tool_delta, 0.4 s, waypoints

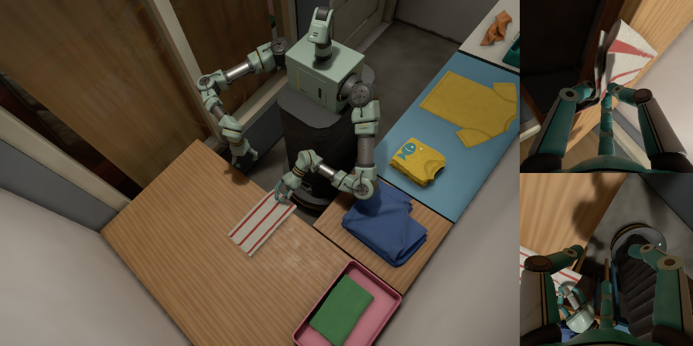R -285 1295 755, 1 100 0, 63 0 78, 74, tips 0 -45 147, 39 22 147, -39 23 147. L -132 1400 577, -60 59 -54, 36 -40 -84, 7, tips 0 10 147, 11 -7 147, -10 -6 147. Base. Camera 2204, -14 88 45, 99 16 0

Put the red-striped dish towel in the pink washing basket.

R500500500500500500499t500500500i500500500m500500500 L504497500500500500493t500494499i495503499m506504499 B500500500
